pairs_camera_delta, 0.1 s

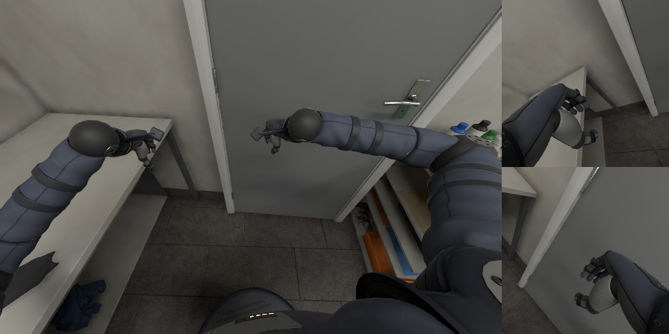R 69 -74 607, -4 52 85, -25 -83 50, 31, tips 15 24 124, 21 70 125, 4 70 125, -12 70 121, -28 73 109. L -316 -31 564, -3 56 83, 24 81 -54, 44, tips 15 -17 124, 21 -76 125, 4 -77 125, -12 -77 122, -28 -79 109. Base. Head -14 49. Camera 923, 0 -66 -75

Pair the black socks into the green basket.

R: position x=-2 y=-1 z=+1 rotation rx=-0.1 ry=+0.1 rz=-0.1 thumb thumb_x=+0 thumb_y=+0 thumb_z=+0 index index_x=+0 index_y=+0 index_z=+0 middle middle_x=+0 middle_y=+0 middle_z=+0 ring ring_x=+0 ring_y=+0 ring_z=+0 little little_x=+0 little_y=+0 little_z=+0 | L: position x=-1 y=+0 z=+1 rotation rx=+0.0 ry=+0.1 rz=-0.1 grip=-1 thumb thumb_x=+0 thumb_y=-1 thumb_z=+0 index index_x=+0 index_y=+0 index_z=+0 middle middle_x=+0 middle_y=-1 middle_z=+0 ring ring_x=+0 ring_y=+0 ring_z=+0 little little_x=+0 little_y=+0 little_z=+0 | base forward=+9 left=+0 turn_left=+3.5
